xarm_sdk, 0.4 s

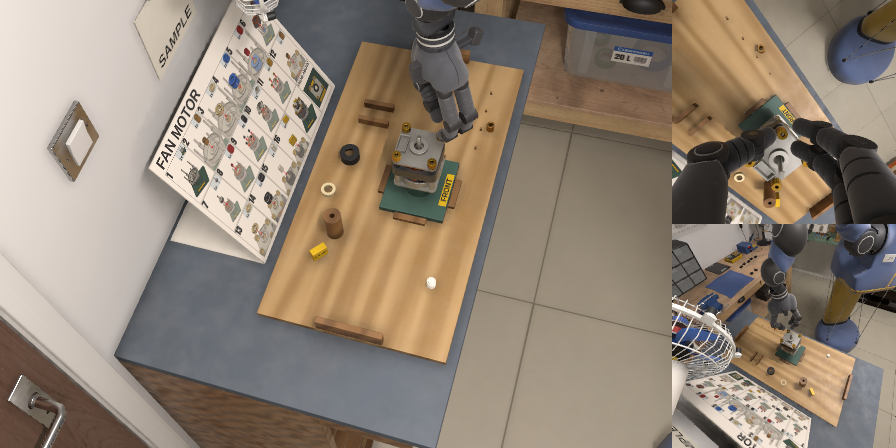R 480 -744 183, -2 14 -99, -14 98 15, 18, tips 0 -21 176, 15 19 178, -15 19 178. Base. Camera 862 11 1330, -11 -49 -87, -92 37 -10
arm.set_servo_cartesian([479.8, -744.4, 183.3, 171.7, -0.1, -171.7])
arm.set_gripper_position(100)
arm.move_thumb(0.0, -21.0, 176.4)
arm.move_index(15.2, 19.4, 177.9)
arm.move_middle(-15.2, 19.5, 177.9)
base.move(0.0, 0.0, 0.0)

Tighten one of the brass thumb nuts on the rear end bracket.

arm.set_servo_cartesian([480.0, -742.9, 165.2, 171.8, -0.2, -171.9])
arm.set_gripper_position(102)
arm.move_thumb(0.0, -20.7, 175.8)
arm.move_index(15.2, 19.3, 178.0)
arm.move_middle(-15.2, 19.4, 178.0)
